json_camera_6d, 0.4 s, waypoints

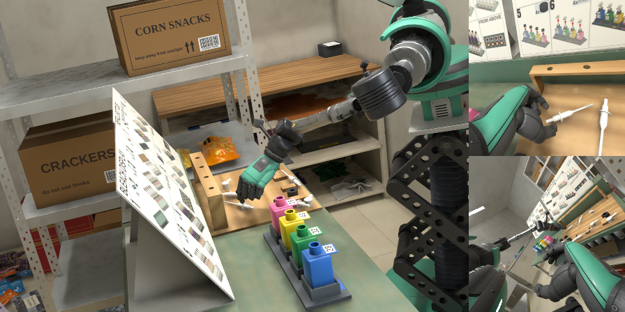R 429 -166 1759, 28 30 -91, -94 26 -20, 51, tips 15 14 124, 24 80 126, 6 80 125, -10 40 66, -21 39 60. L 42 114 1561, -10 78 62, 75 -35 56, 21, tips 16 -22 124, 15 -72 125, 6 -43 74, -10 -40 66, -21 -40 60. Base. Camera 707, -17 -92 -34
{"right": {"position": [0.429, -0.166, 1.759], "rotation": [-0.175, -0.918, -0.357, -0.944, 0.259, -0.205], "gripper": 0.051, "thumb": [0.015, 0.014, 0.124], "index": [0.024, 0.080, 0.126], "middle": [0.006, 0.080, 0.125], "ring": [-0.010, 0.040, 0.066], "little": [-0.021, 0.039, 0.060]}, "left": {"position": [0.042, 0.114, 1.561], "rotation": [-0.652, -0.522, 0.550, 0.752, -0.354, 0.556], "gripper": 0.021, "thumb": [0.016, -0.022, 0.124], "index": [0.015, -0.072, 0.125], "middle": [0.006, -0.043, 0.074], "ring": [-0.010, -0.040, 0.066], "little": [-0.021, -0.040, 0.060]}, "base": [0.000, 0.000, 0.000]}

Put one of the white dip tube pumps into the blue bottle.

{"right": {"position": [0.429, -0.166, 1.759], "rotation": [-0.174, -0.918, -0.357, -0.944, 0.259, -0.205], "gripper": 0.051, "thumb": [0.015, 0.013, 0.124], "index": [0.024, 0.080, 0.126], "middle": [0.006, 0.079, 0.125], "ring": [-0.010, 0.040, 0.066], "little": [-0.021, 0.039, 0.060]}, "left": {"position": [0.038, 0.140, 1.582], "rotation": [-0.650, -0.519, 0.554, 0.753, -0.347, 0.559], "gripper": 0.011, "thumb": [0.015, -0.030, 0.124], "index": [0.015, -0.065, 0.125], "middle": [0.006, -0.043, 0.074], "ring": [-0.010, -0.041, 0.066], "little": [-0.021, -0.040, 0.060]}, "base": [0.000, 0.000, 0.000]}
